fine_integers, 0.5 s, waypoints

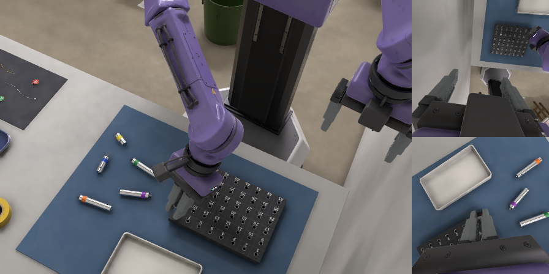R 629 103 54, 41 -11 -91, -26 -96 0, 12. L 479 338 319, 0 0 -100, 0 -100 0, 94. Camera 954 305 912, -49 -23 -84, -51 86 6
62876,10336,5394,29860,-3983,6575,1196,47940,33808,31870,-31413,17,-1,9400

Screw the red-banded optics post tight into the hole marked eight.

62962,10392,5306,30948,5542,6775,2295,47947,33828,31851,-31417,9,-1,9400
